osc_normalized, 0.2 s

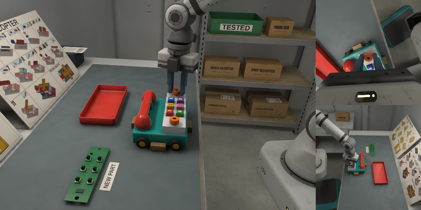R 412 -218 100, 0 0 -100, -85 52 1, 28. Camera 547 510 464, -9 -86 -49, -100 10 2

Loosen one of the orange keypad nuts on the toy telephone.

[0.000, 0.000, 0.000, 0.000, 0.000, 0.000, 0.65]
